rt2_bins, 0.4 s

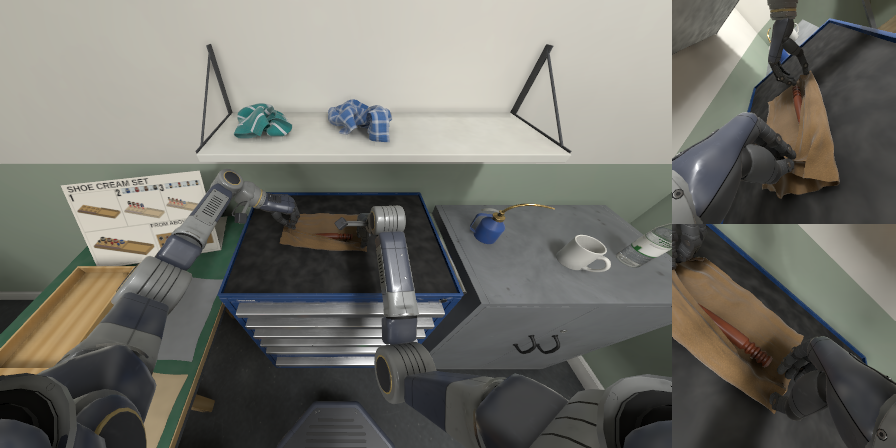R 593 -84 983, 1 4 -100, 100 7 1, 28, tips 15 25 124, 21 68 126, 4 69 125, -13 69 122, -28 71 109. L 643 151 1000, 10 -18 -98, -17 97 -19, 0, tips 14 -40 125, 23 -50 126, 5 -46 125, -13 -47 122, -28 -49 109. Base. Head 0 46. Camera 116 1 1548, 70 0 -72, 0 -100 0

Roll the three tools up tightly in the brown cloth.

0 128 128 124 128 131 123 180 128 128 128 128 128 128 128 128 128 128 128 128 128 128 128 128 128 128 128 128 128 255 128 128 128 128 128 128 128 128 128 128 128 128 128 128 128 128 128 128 128 128
